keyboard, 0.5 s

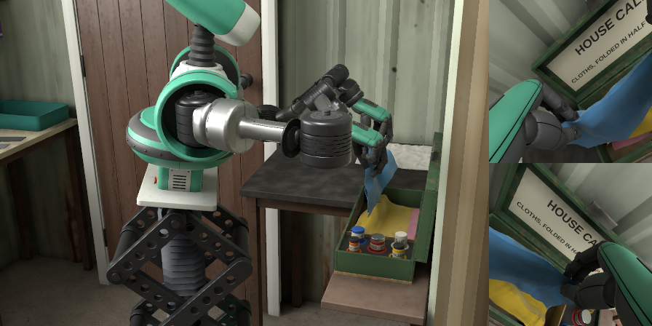R 290 519 1339, 10 99 -3, 97 -10 -24, 0, tips 17 45 124, 23 61 124, 6 55 126, -10 43 56, -22 42 51. L 346 518 1515, 10 99 -3, -92 11 38, 0, tips 14 -37 125, 24 -48 125, 6 -50 125, -10 -43 56, -22 -42 51. Base. Camera 1487, -1 34 94, 100 3 0

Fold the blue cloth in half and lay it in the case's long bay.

B -2 4 -3.8
